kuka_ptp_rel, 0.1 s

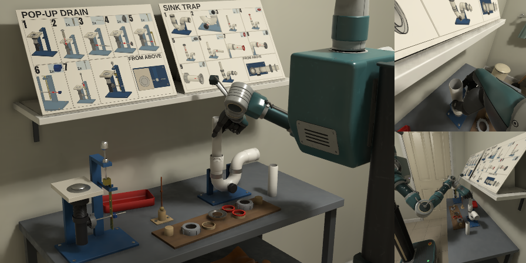R joints 37 25 -40 105 -5 -101 117, 623 -148 239, 56 18 -81, 29 -96 -1, 16, tips 15 24 125, 15 66 125, 7 45 64, -10 43 57, -22 42 52. Torso joints 770. Base. Camera -657 998 757, 74 -61 -29, -64 -77 0

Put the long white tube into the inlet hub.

PTP_REL {A1 -0.40, A2 0.02, A3 -0.07, A4 -0.17, A5 -0.23, A6 0.44, A7 0.22}
GRIP(1.0)
